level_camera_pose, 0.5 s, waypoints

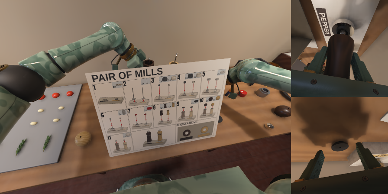R 295 392 404, -41 79 46, -75 0 -66, 69. L 13 313 403, 60 80 5, -7 -1 100, 51. Base. Head -9 51. Camera 430, 0 77 63, 100 0 0
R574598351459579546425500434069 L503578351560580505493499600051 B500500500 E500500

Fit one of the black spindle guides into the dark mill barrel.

L503582351560580505493499600041
